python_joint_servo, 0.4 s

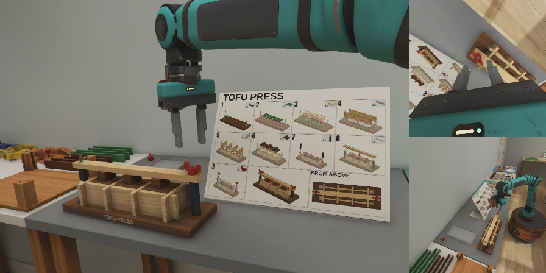R joints -49 21 64 0 95 10, 586 610 1043, 0 0 -100, -63 78 1, 41. Base. Camera -2 407 1185, 94 27 -22, 26 -96 -7
arm.servo_j([-0.859, 0.372, 1.110, 0.004, 1.654, 0.178])
arm.gripper.move(0.041)
base.move(0.000, 0.000, 0.000)

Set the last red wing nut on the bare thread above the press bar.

arm.servo_j([-0.860, 0.373, 1.109, 0.004, 1.655, 0.179])
base.move(0.000, 0.010, -0.006)
